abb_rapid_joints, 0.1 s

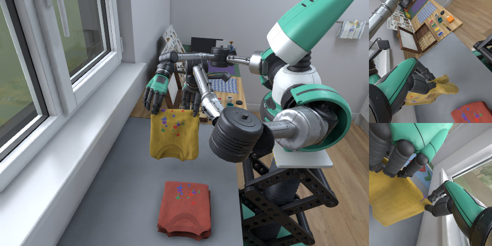R joints 88 37 -73 92 109 -53 -50, 541 21 281, 24 27 -93, -6 96 27, 2, tips 15 36 125, 21 52 126, 8 52 128, -13 47 122, -28 49 109. L joints 111 41 -90 116 107 -67 -13, 385 10 284, 3 17 -98, -4 98 17, 2, tips 14 -35 125, 21 -51 126, 5 -51 126, -13 -48 122, -28 -49 110. Torso joints 235. Base. Camera 356 834 783, 7 -83 -56, -99 -11 4
T_ROB_R: MoveAbsJ [88.2,36.8,-73.3,91.7,109.0,-52.8,-50.5], vmax, fine, tool0;
T_ROB_R: g_MoveTo 1.6;
T_ROB_R: Set_thumb [15.4,35.6,125.2];
T_ROB_R: Set_index [21.1,52.0,126.1];
T_ROB_R: Set_middle [8.5,52.5,127.6];
T_ROB_R: Set_ring [-12.7,46.6,121.8];
T_ROB_R: Set_little [-27.8,48.7,109.3];
T_ROB_L: MoveAbsJ [111.1,40.9,-89.8,116.4,107.0,-66.5,-13.1], vmax, fine, tool0;
T_ROB_L: g_MoveTo 1.6;
T_ROB_L: Set_thumb [14.3,-34.6,125.0];
T_ROB_L: Set_index [20.6,-51.1,125.9];
T_ROB_L: Set_middle [5.0,-51.3,125.7];
T_ROB_L: Set_ring [-13.1,-48.4,122.4];
T_ROB_L: Set_little [-27.8,-49.0,109.5];
Set_torso [234.8];
Set_base [0.0,0.0,0.0];

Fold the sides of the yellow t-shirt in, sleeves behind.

T_ROB_R: MoveAbsJ [88.2,36.7,-73.2,92.6,108.5,-52.2,-49.5], vmax, fine, tool0;
T_ROB_R: g_MoveTo 0.0;
T_ROB_R: Set_thumb [19.8,73.2,106.2];
T_ROB_R: Set_index [18.9,29.2,114.8];
T_ROB_R: Set_middle [4.5,39.3,119.6];
T_ROB_R: Set_ring [-12.7,47.3,121.8];
T_ROB_R: Set_little [-27.7,48.7,109.3];
T_ROB_L: MoveAbsJ [111.4,41.5,-89.6,117.1,107.3,-67.4,-12.9], vmax, fine, tool0;
T_ROB_L: g_MoveTo 0.0;
T_ROB_L: Set_thumb [19.3,-72.6,106.7];
T_ROB_L: Set_index [19.0,-29.6,115.9];
T_ROB_L: Set_middle [5.0,-40.4,119.7];
T_ROB_L: Set_ring [-12.8,-47.4,121.9];
T_ROB_L: Set_little [-27.7,-49.0,109.5];
Set_base [-0.2,0.0,0.0];
